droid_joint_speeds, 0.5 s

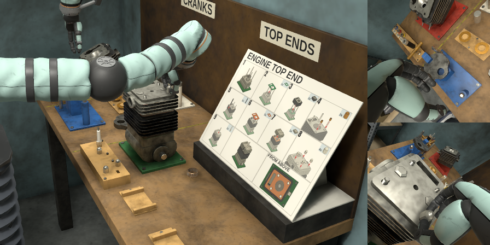R joints 85 36 -55 50 138 -95 -35, 619 -104 992, 0 1 -100, -1 100 1, 6, tips 15 25 90, 15 50 91, 6 37 62. L joints 119 73 -104 112 -107 104 -67, 457 232 1046, -1 -42 -91, 0 -91 42, 32, tips 13 -16 105, 20 -61 105, 5 -62 105. Torso joints 239. Base. Camera 97 -1165 1477, 42 79 -44, 89 -46 2

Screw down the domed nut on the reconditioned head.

[0.17, 0.49, -0.65, 1.16, -1.50, 1.04, 2.73, 1.00, 0.000, 0.011, -0.003, 0.002, -0.012, -0.005, 0.000, 0.000, -0.008, 0.00, 0.00, 0.00, -0.01, 0.00, 0.00, -0.01, 0.60, 0.000, 0.000, 0.000, 0.000, 0.000, 0.000, 0.000, 0.000, 0.000, 0.000, 0.000, 0.000, 0.002]
